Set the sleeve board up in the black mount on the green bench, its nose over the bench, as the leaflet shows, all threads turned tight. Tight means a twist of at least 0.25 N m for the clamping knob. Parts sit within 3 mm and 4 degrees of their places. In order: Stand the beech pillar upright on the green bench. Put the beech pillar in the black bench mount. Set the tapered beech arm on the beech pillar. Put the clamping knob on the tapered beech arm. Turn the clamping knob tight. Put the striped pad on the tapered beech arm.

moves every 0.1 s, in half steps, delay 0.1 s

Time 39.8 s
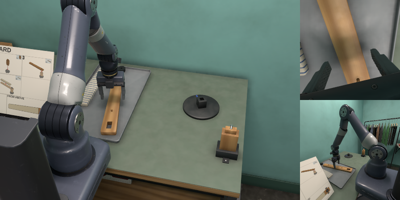C540 R449743541500600500600500498082e439612499

hold
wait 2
R503498498
hold
hold
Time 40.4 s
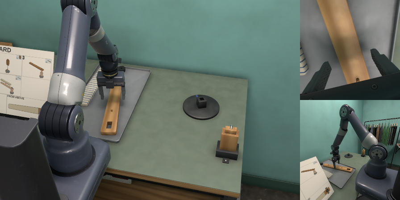C540 R449743540500600500600500498082e439612499

R500500497
hold
R500506497
R499522496
R498536497
R499538498
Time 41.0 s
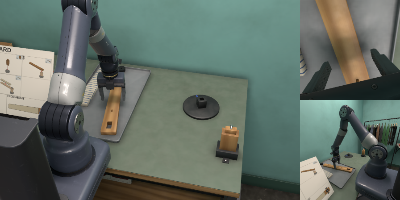C540 R449747540500600500600500498082e440614501

R500528500
R500514497
hold
hold
